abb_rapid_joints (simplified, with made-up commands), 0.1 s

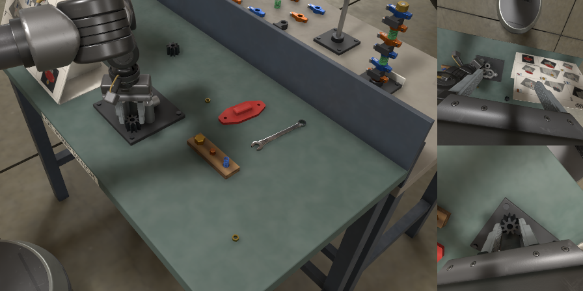R joints 94 19 -117 88 -64 4 106, 553 -180 47, 0 0 -100, -80 60 0, 38. L joints 147 -7 -130 98 -33 50 -160, 457 -8 367, 0 0 -100, 0 100 0, 110. Torso joints 776. Base. Camera 201 -953 803, 44 54 -72, 79 -62 2
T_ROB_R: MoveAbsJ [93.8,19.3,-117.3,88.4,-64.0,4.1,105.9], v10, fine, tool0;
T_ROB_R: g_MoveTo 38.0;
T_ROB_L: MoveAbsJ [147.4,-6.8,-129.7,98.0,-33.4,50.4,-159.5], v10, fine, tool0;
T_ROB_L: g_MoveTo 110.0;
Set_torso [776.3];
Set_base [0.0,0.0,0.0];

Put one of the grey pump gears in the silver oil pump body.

T_ROB_R: MoveAbsJ [94.3,19.4,-117.3,88.7,-64.2,4.4,105.4], v20, fine, tool0;
T_ROB_R: g_MoveTo 28.1;
